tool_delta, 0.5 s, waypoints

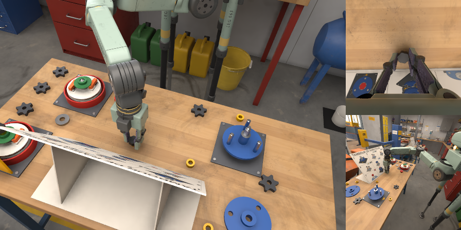R -84 648 429, 0 100 0, 94 0 -34, 27. Camera 680, 4 78 63, 100 -5 0

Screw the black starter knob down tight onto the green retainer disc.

R510474432504462498473
